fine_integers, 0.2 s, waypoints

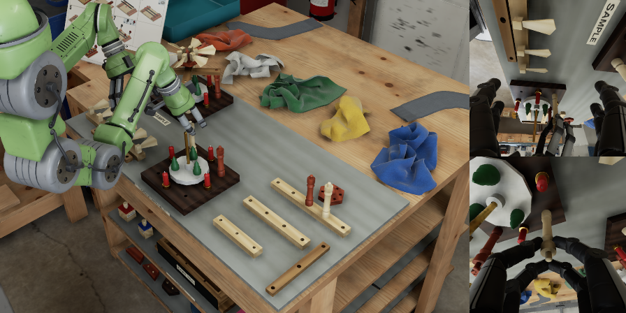R 547 -36 992, 37 -11 -92, 34 94 3, 9, tips 18 -12 145, 18 13 145, -18 6 143, -18 -4 143. L 491 141 1008, 4 -50 -87, 100 9 0, 126, tips 18 74 147, 18 -74 147, -18 -74 147, -18 74 147. Base. Camera -177 -999 1885, 51 57 -64, 73 -68 -2
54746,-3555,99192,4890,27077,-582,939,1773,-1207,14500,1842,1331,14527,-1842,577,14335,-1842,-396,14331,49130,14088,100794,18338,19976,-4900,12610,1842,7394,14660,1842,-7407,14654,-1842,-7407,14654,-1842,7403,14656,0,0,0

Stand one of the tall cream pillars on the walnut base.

54678,-3654,97928,4877,27114,-654,0,1817,1042,13328,1842,-2072,12546,-1842,-2128,12633,-1842,2283,12538,49226,14087,100753,18343,19989,-4909,12610,1842,7401,14657,1842,-7407,14654,-1842,-7407,14654,-1842,7409,14653,10,0,1
